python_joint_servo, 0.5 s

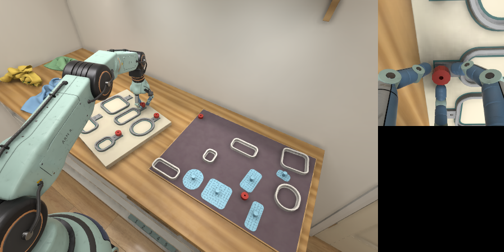R joints -23 70 39 -2 66 -114, 638 276 874, 0 1 -100, -74 67 0, 34, tips 0 -25 147, 22 12 146, -22 12 146. Torso joints 318. Base. Camera 78 -337 1551, 60 34 -72, 53 -85 4
arm.servo_j([-0.401, 1.229, 0.688, -0.026, 1.154, -1.992])
arm.gripper.move(0.034)
arm.move_thumb(0.000, -0.025, 0.147)
arm.move_index(0.022, 0.012, 0.146)
arm.move_middle(-0.022, 0.012, 0.146)
torso.move(0.318)
base.move(0.000, 0.000, 0.000)

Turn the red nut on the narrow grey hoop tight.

arm.servo_j([-0.402, 1.237, 0.671, -0.028, 1.169, -2.889])
arm.gripper.move(0.022)
arm.move_thumb(0.000, -0.018, 0.147)
arm.move_index(0.016, 0.009, 0.147)
arm.move_middle(-0.016, 0.009, 0.147)
